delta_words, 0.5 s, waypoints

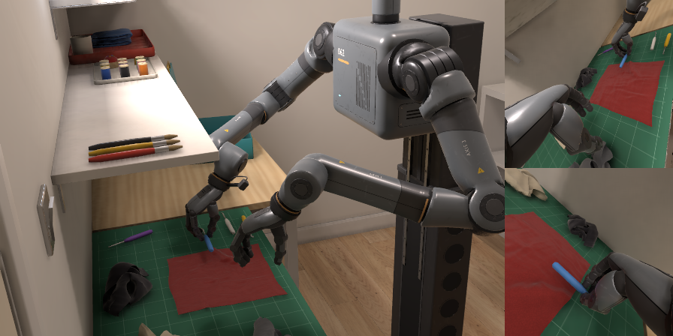R -175 750 1375, 1 100 -1, -93 1 -37, 7, tips 17 34 123, 24 58 125, 6 56 125, -13 52 121. L -15 637 1056, 0 100 0, 94 0 -34, 50, tips 17 -13 124, 27 -80 125, 6 -80 125, -16 -80 121. Base. Camera 1581, -2 38 93, 100 6 0

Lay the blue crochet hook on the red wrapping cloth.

R right 27 down 4 near 63 cw 4 close 7t501511497i499494497m500498499r500499499 L right 0 close 1t500500500i500499500m500500500r500500500
